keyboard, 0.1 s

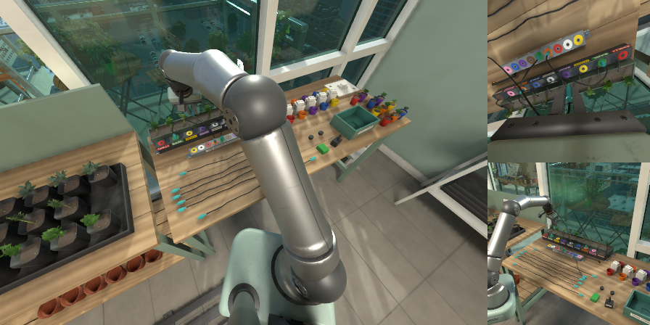R -217 444 561, -6 95 30, -98 0 -19, 13. Base. Head 11 56. Camera 668, 0 83 56, 100 0 0

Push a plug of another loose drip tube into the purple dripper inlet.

> d3 f12 w17 i4 q4 j1 x13
